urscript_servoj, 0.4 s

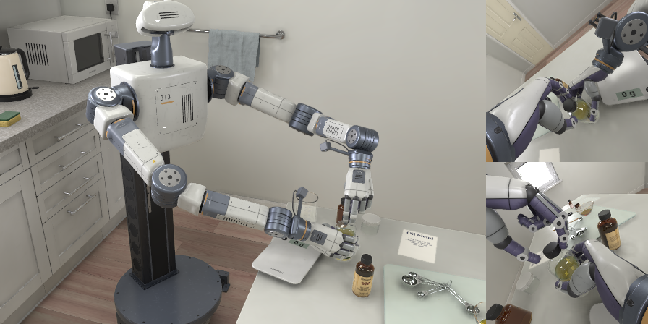R joints 62 -1 -80 42 -78 8 -146, 715 186 70, 2 91 -42, 100 -2 0, 47, tips 16 15 124, 22 75 125, 4 78 125, -13 80 122, -27 74 109. L joints 70 28 -55 59 80 -70 -33, 713 183 142, 0 1 -100, -61 80 1, 40, tips 15 -19 124, 24 -74 125, 7 -74 125, -10 -41 65, -21 -39 59. Torso joints 637. Base. Camera 1339 -783 844, -67 60 -44, 66 75 2
servoj([1.0845, -0.0254, -1.3885, 0.7293, -1.3671, 0.1404, -2.5452]) # right
rq_move(131) # right
set_thumb([0.016, 0.015, 0.124]) # right
set_index([0.022, 0.075, 0.125]) # right
set_middle([0.004, 0.078, 0.125]) # right
set_ring([-0.013, 0.080, 0.122]) # right
set_little([-0.027, 0.074, 0.109]) # right
servoj([1.2241, 0.4973, -0.9526, 1.0223, 1.3978, -1.2188, -0.5710]) # left
rq_move(150) # left
set_thumb([0.015, -0.019, 0.124]) # left
set_index([0.024, -0.074, 0.125]) # left
set_middle([0.007, -0.074, 0.125]) # left
set_ring([-0.010, -0.041, 0.065]) # left
set_little([-0.021, -0.039, 0.059]) # left
set_torso([0.637])
set_base([0.000, 0.000, 0.0000])

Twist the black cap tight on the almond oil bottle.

servoj([1.2559, -0.0246, -1.8531, 0.7717, -1.2980, -0.0741, -2.1378]) # right
rq_move(170) # right
set_thumb([0.019, 0.061, 0.107]) # right
set_index([0.021, 0.051, 0.119]) # right
set_middle([0.005, 0.065, 0.122]) # right
set_ring([-0.012, 0.073, 0.121]) # right
set_little([-0.027, 0.073, 0.109]) # right
servoj([1.1779, 0.5335, -1.0202, 1.3333, 0.8197, -1.2544, 0.5600]) # left
set_thumb([0.015, -0.020, 0.124]) # left
set_index([0.023, -0.074, 0.125]) # left
set_ring([-0.010, -0.041, 0.066]) # left
